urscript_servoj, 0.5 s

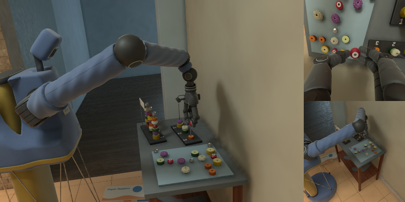R joints 119 24 -120 92 -73 25 56, 832 -124 188, 0 -1 -100, -15 99 -1, 21, tips 0 -23 175, 15 21 178, -15 21 177. Torso joints 612. Base. Camera 556 -1370 736, 5 95 -31, 99 -8 -9
servoj([2.0846, 0.4142, -2.0865, 1.6092, -1.2721, 0.4432, 0.9849])
rq_move(220)
set_thumb([0.000, -0.023, 0.175])
set_index([0.015, 0.021, 0.178])
set_middle([-0.015, 0.021, 0.177])
set_torso([0.612])
set_base([0.000, 0.000, 0.0000])

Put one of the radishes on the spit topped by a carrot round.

servoj([2.1242, 0.2288, -2.0855, 1.4826, -1.2566, 0.5578, 1.0459])
rq_move(244)
set_thumb([0.000, -0.016, 0.173])
set_index([0.015, 0.016, 0.176])
set_middle([-0.015, 0.016, 0.176])
set_base([0.000, 0.000, 0.0002])
